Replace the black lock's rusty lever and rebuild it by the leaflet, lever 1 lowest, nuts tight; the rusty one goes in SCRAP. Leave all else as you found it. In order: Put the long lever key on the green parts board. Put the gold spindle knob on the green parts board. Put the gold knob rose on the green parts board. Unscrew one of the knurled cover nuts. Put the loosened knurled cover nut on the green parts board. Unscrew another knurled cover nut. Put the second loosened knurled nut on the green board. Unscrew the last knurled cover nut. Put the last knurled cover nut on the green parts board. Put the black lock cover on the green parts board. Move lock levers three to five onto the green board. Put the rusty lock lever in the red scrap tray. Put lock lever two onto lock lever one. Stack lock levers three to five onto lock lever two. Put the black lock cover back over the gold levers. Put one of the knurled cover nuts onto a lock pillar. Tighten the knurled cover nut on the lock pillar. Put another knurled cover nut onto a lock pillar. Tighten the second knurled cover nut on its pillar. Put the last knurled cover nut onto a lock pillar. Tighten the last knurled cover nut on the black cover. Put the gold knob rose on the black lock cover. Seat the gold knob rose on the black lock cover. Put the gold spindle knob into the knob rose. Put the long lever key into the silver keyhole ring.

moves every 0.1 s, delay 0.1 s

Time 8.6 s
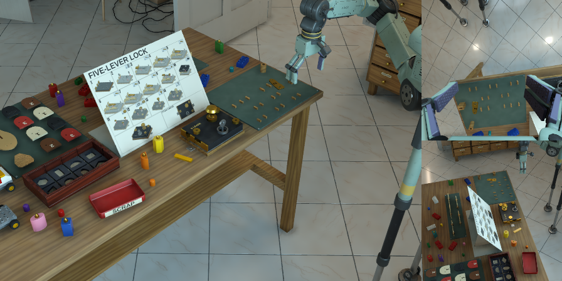C538 R584739640500600500419500441120e653702693

hold
B500501500
B501504501
B502508502
B503512502
B504515503
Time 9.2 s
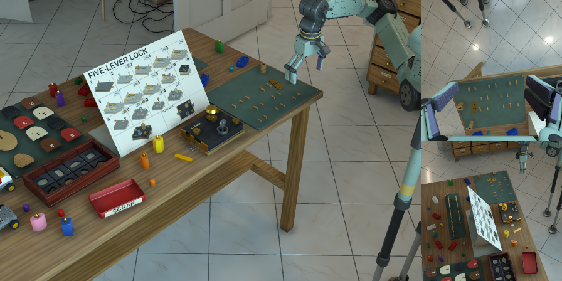C538 R583739639500600500419500441120e651702692

B505519504
B506523505
B507527505
B508529506
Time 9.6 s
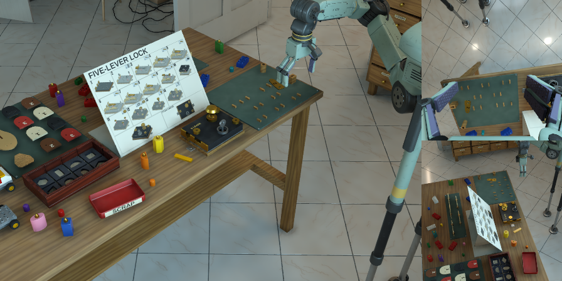C538 R575739635500600500420500440120e643702688

B509532506
B510535507
B510538507
B510540508
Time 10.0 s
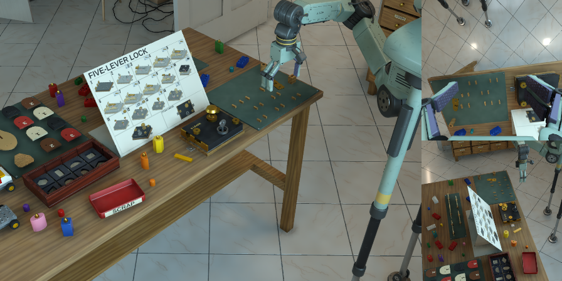C538 R561739627500600500421500439120e628702682

B511543508
B511543509
B511544509
B512545509
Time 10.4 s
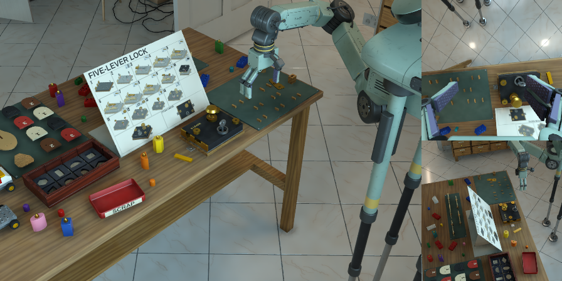C538 R542739617500600500422500437120e608702674

B512546509
B512547509
B512548510
B513547510
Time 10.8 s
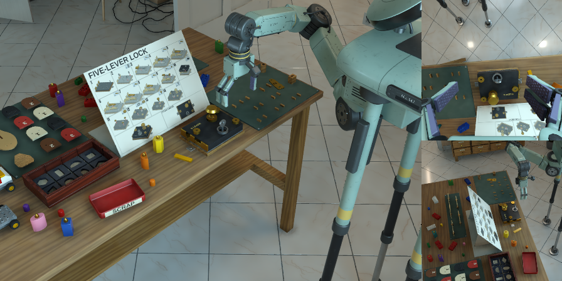C538 R523739606500600500424500435120e587702664

B512545509
B511544508
B511543508
B511541509
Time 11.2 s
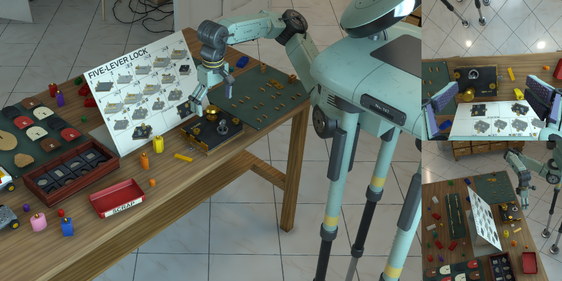C538 R503739593500600500426500433120e566702653

B511539508
B510537507
B509535507
B508532507
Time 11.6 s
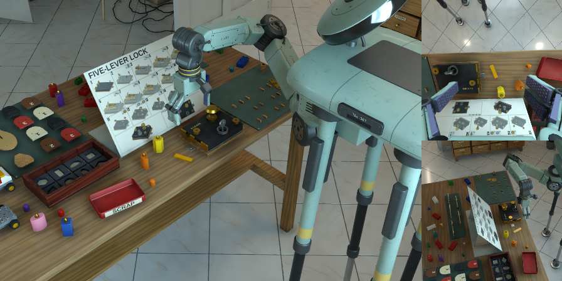C538 R487739582500600500427500431120e548702644

B507529506
B507526505
B506522504
B505518504
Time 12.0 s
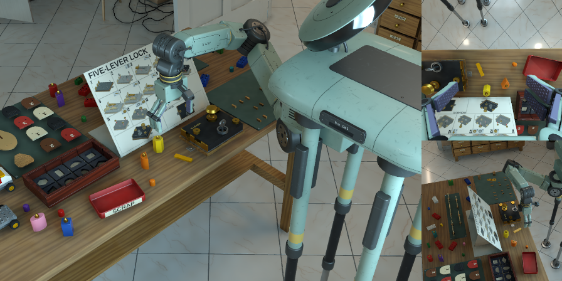C538 R475739574500600500429500430120e535702636

B504514503
B503511502
B502507501
hold
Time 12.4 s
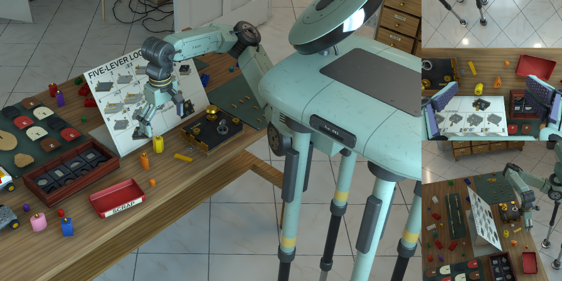C538 R468739569500600500429500429120e527702632

hold
hold
hold
hold
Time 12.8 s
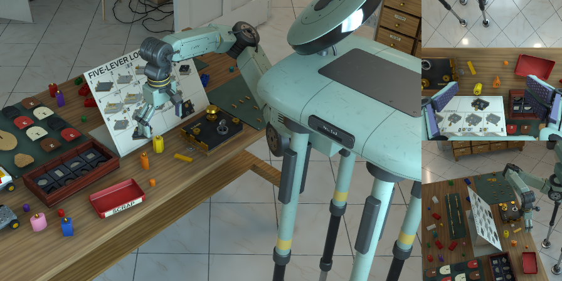C538 R468739569500600500429500429120e527702632

R504501504500511500460
R508503508500524500460
R513504512500537500460
R516504514500545500460
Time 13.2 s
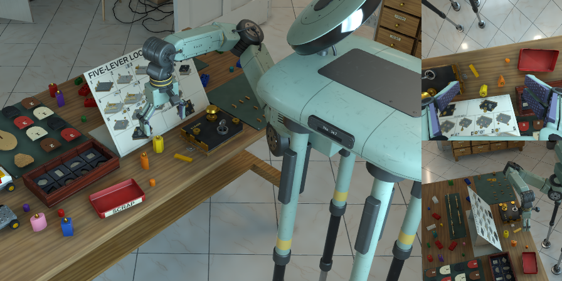C538 R470739571500600500415500447113e531701633

R518505515500550500460e529495506
R517505515500549500460e525501507
R517505516500549500460e523505507
R517505516500549500460e526501505
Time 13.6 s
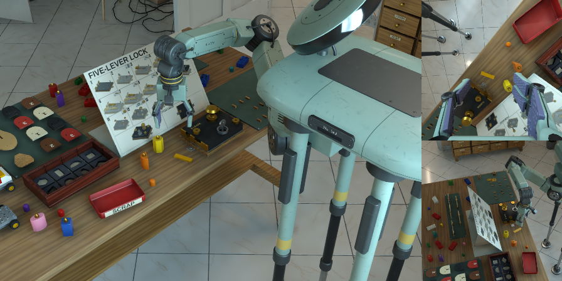C538 R477742578500600500401500514078e543698635

R517505515500550500462e525503505
R517505515500550500500e526501503
R517505515500550500500e525504504
R517505516500550500500e527502502
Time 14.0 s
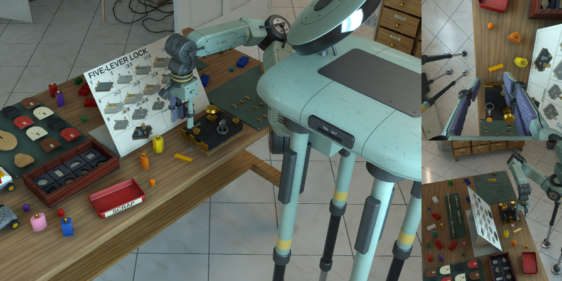C538 R484744584500600500435499576041e553699637

R517505516499550500500e526505502
R517505516500550499500e529498498
R518505516500551499500e527501499
R517505515500550500500e528499496
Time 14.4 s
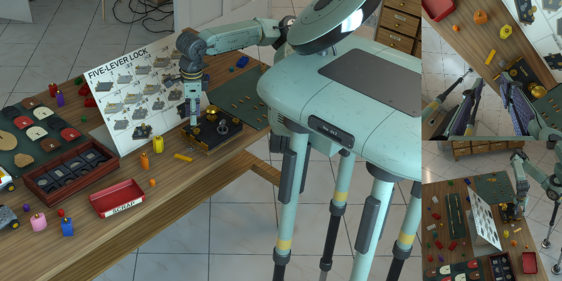C538 R491746591500600500502500600035e565700638

R517506515500550500500e526505498
R517506516500550500500e529501495
R517505516500550500500e527502495
R517505515500550500500e526500493
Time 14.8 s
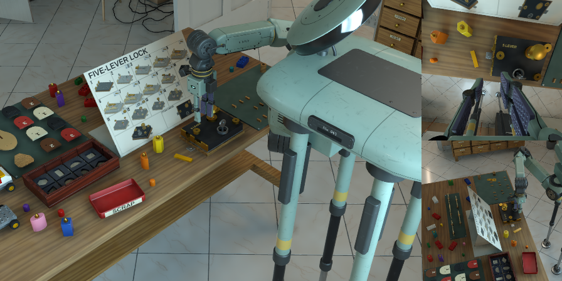C538 R499748598500600500574500567035e580701636

R517505515500551499500e525502494
R517505515500550499500e525502493
R518505516500550500500e526499489
R517505516500549500500e525502491
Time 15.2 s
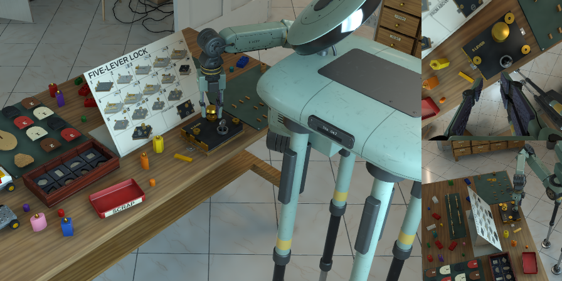C538 R505750604500600500599500510035e588702635

R517506516500550500500e524499488
R516509515500549499500e521505492
R514514512500539499500e517507494
R510521508500528500500e513507496
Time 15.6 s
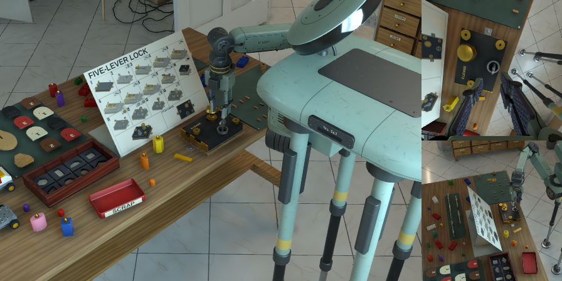C538 R512753611500600500583500444035e598702630

R505528504501515500500e508506499
R502531501
R500525500
R500515500
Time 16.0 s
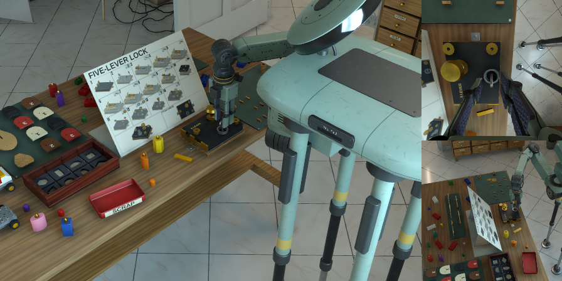C538 R514765612500600500571500429035e602706630

R500507500
hold
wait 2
R500500500500500500465
hold
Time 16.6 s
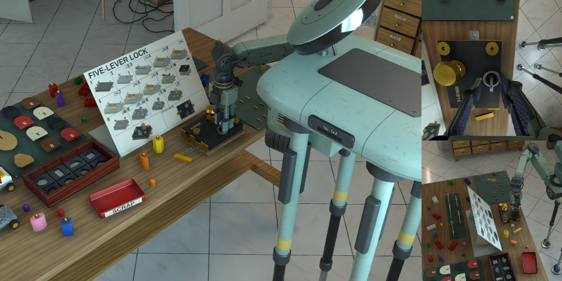C538 R514768612500600500571500430035e602707631

hold
hold
hold
hold
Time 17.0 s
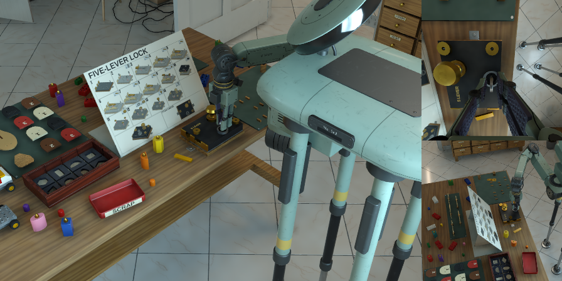C538 R514768612500600500571500430015e602707631

hold
hold
hold
hold
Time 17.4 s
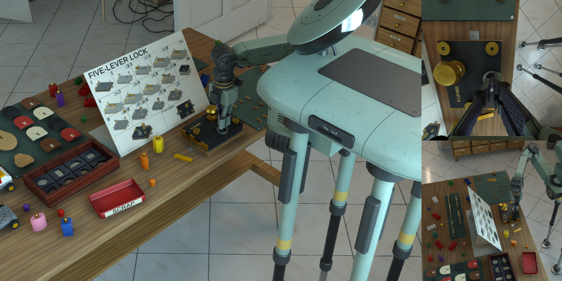C538 R514768612500600500571500430005e602707631

hold
hold
R500495500
R500488500
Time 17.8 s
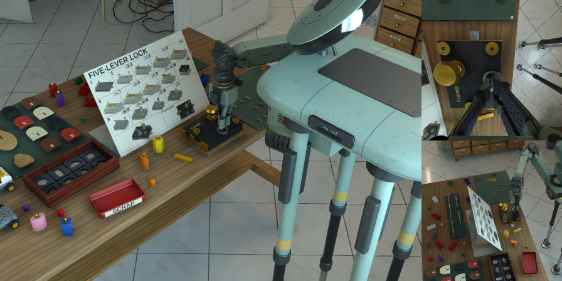C538 R514768612500600500571500430004e602707631

R500477500
R500466500
R502464503
R506470507
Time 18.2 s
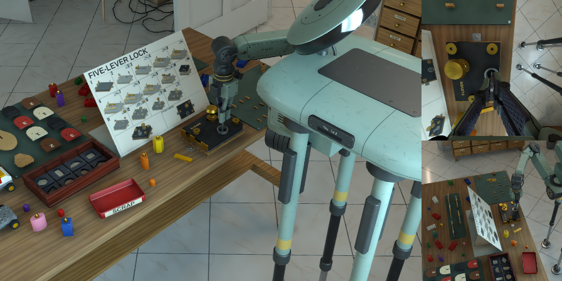C538 R514759612500600500571500430004e602704629

R512481516e512504495
R520492525e519514494
R528501535
R534505543
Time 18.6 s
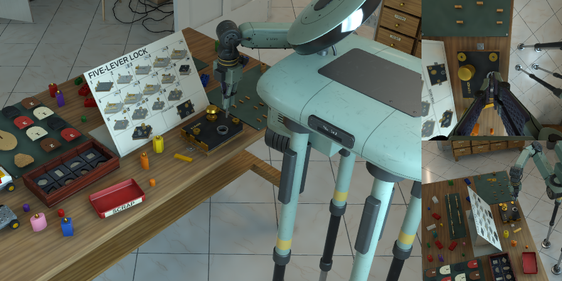C538 R520750620500600500571500430004e610707625

R538506550
R540507550e527505478
R540507550e523502479
R541507552e518505484
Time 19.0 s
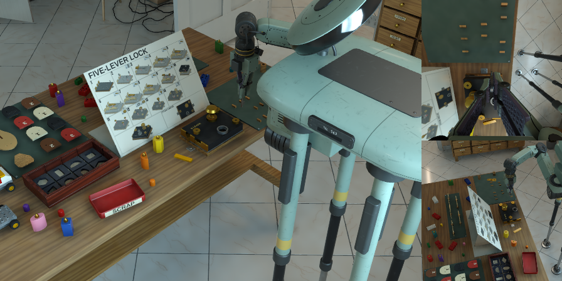C538 R533753638500600499571500430004e619712620

R541508552e513499485
R541507552e509496488
R540506550
R539506551
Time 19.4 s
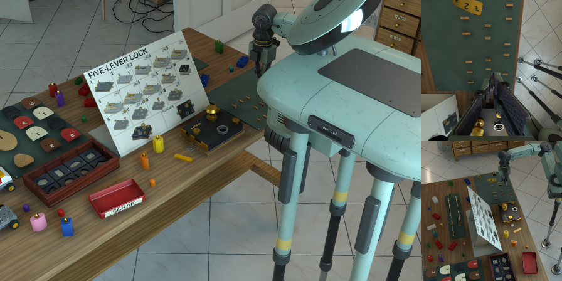C538 R549756659500600499571499430004e626712614

R540507552
R540507551
R539507550
R537506548
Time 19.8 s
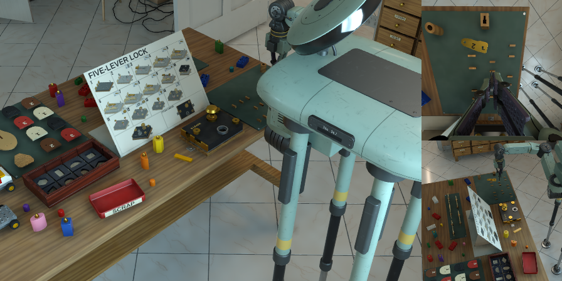C538 R566758680499600499571500430004e626716616

R532505543
R527505536
R520504526
R513502518
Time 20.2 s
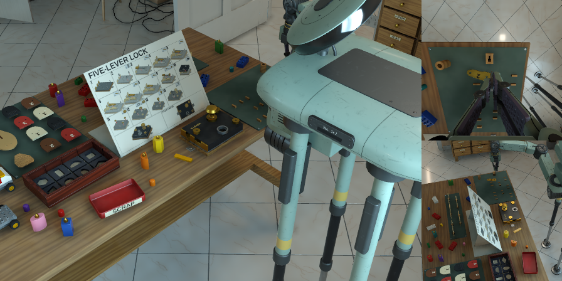C538 R579761698499600499571500430004e622718621

R507501511
hold
hold
hold
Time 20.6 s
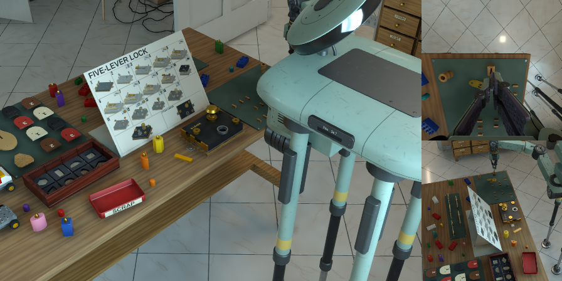C538 R583761703500600500571500430004e620718622

hold
R500505501
R500510502
R500515502
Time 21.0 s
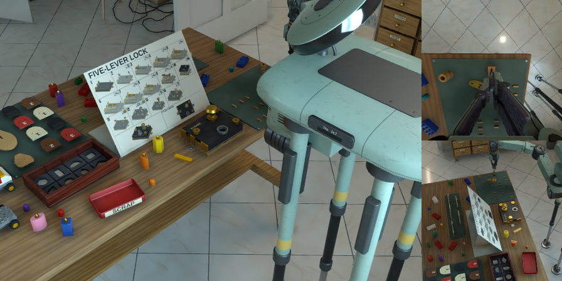C538 R583763703500600500571500430004e620718622

R500517501
R500517500
R500514500
hold
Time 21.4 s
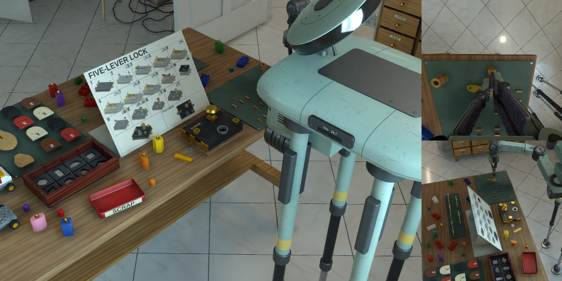C538 R583769704500600500571500430004e621722623

R500502500
hold
hold
R500500500500500500540
R500500500500500500540
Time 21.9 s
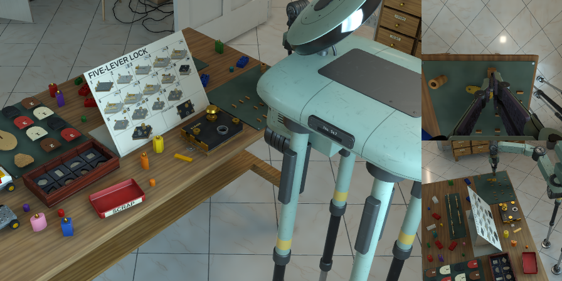C538 R583770704500600500571500430004e621722623

R500500500500500500540
R500500500500500500540
R500500500500500500537
hold
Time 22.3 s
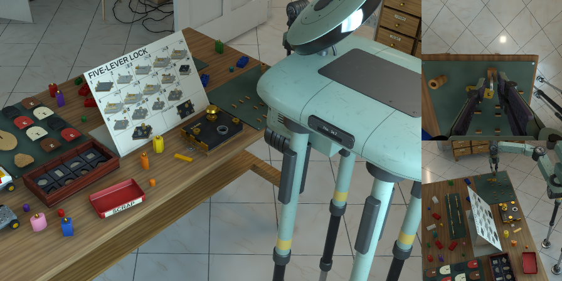C538 R583770704500600500571500430028e621722623

hold
hold
hold
hold
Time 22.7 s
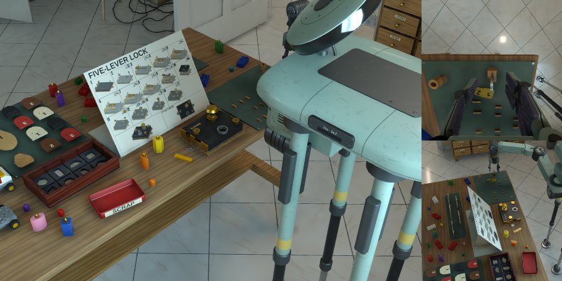C538 R583770704500600500571500430056e621722623

R500499500
R501492500
R500483500
R499473499
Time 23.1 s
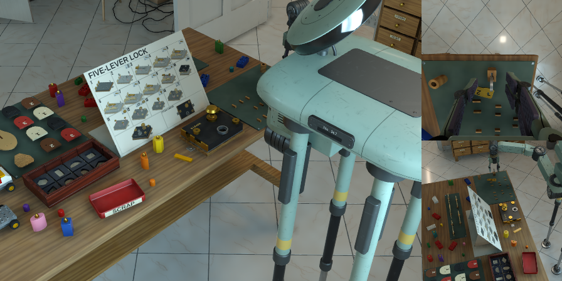C538 R583769704500600500571500430056e621722622

R496467497
R491471492
R482480485
R472491475
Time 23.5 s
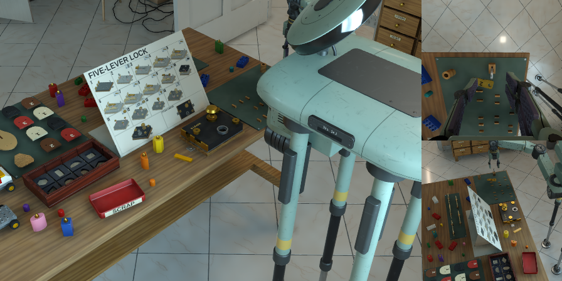C538 R581757702500600500571500430056e619716622

R463496467e506499494
R457498460
R453498457
R452498456
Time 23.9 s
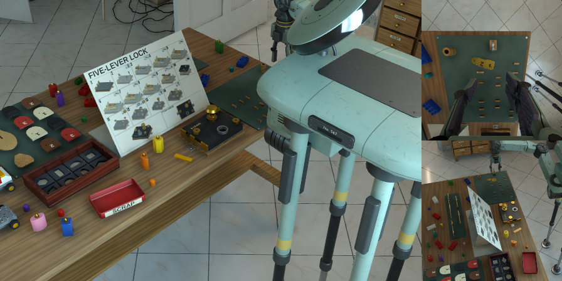C538 R567755689500600501571500430056e621714619

R452497457
R452498457
R451498456
R451498456
